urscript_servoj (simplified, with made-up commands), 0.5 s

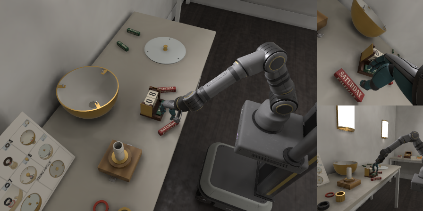R joints -8 27 27 102 -62 48 97, 515 175 868, 1 1 -100, 91 -42 0, 37, tips 13 15 104, 18 64 105, 3 65 105. Torso joints 468. Base. Camera 379 801 1759, 17 -59 -79, -94 -34 5
servoj([-0.1408, 0.4694, 0.4660, 1.7792, -1.0803, 0.8374, 1.6869])
rq_move(139)
set_thumb([0.013, 0.015, 0.104])
set_index([0.018, 0.064, 0.105])
set_middle([0.003, 0.065, 0.105])
set_torso([0.468])
set_base([0.000, 0.000, 0.0000])

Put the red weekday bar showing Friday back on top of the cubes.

servoj([-0.2516, 0.5734, 0.4162, 1.7894, -1.1602, 0.8878, 1.9394])
rq_move(133)
set_thumb([0.013, 0.014, 0.104])
set_middle([0.004, 0.065, 0.105])
set_base([0.000, 0.000, 0.0001])
